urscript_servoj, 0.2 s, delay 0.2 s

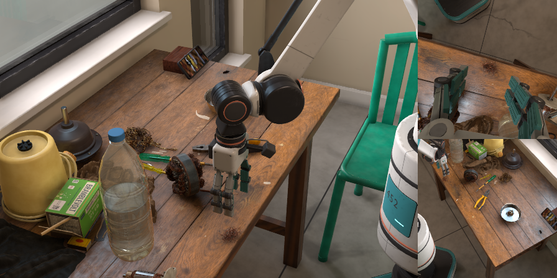R joints 4 33 147 0 90 38, 568 -40 122, 0 -1 -100, 67 74 -1, 80. Torso joints 101. Camera 884 898 970, -23 -79 -57, -96 29 -3
servoj([0.0728, 0.5759, 2.5626, -0.0049, 1.5698, 0.6605])
rq_move(85)
set_torso([0.101])

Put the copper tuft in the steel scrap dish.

servoj([0.0420, 0.7352, 2.6694, -0.0030, 1.5695, 0.7435])
